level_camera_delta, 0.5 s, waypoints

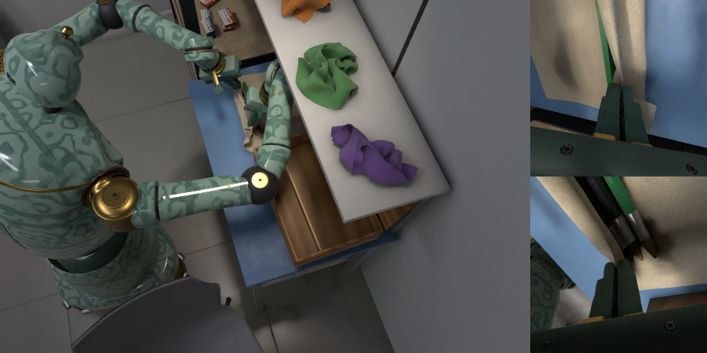R -37 1093 638, -40 91 -12, 92 39 -5, 2. L -88 1092 770, 40 91 12, -92 39 5, 2. Base. Camera 1144, 0 92 40, 100 0 0

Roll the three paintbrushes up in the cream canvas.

R532514510498499503501 L530514510504498485498 B500500500
